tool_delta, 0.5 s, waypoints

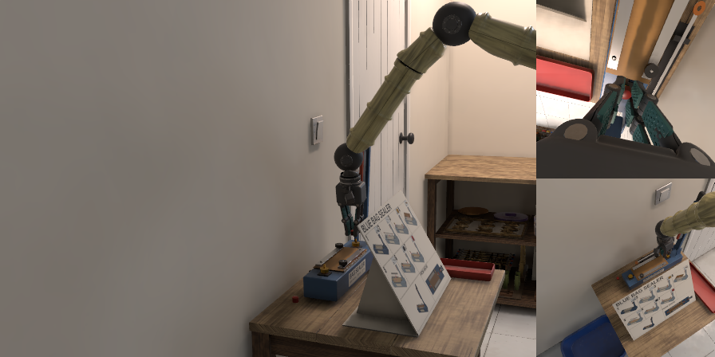R 245 554 1967, 7 99 13, -89 1 45, 14. Base. Camera 691, -1 19 98, 100 3 0

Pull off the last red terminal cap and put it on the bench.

R697498465501500506495 B500500500
